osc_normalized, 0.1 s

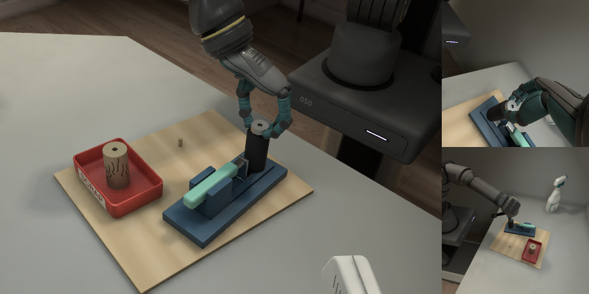R 479 42 868, 1 0 -100, -18 98 0, 17, tips 12 25 104, 20 55 105, 5 55 105. Camera 918 315 1259, -61 -46 -65, -65 76 6

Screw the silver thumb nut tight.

[0.000, 0.000, 0.000, -0.003, 0.000, -0.325, 0.96, 0.000, 0.000, 0.000, -0.001, -0.011, 0.000, 0.000, -0.013, 0.003]
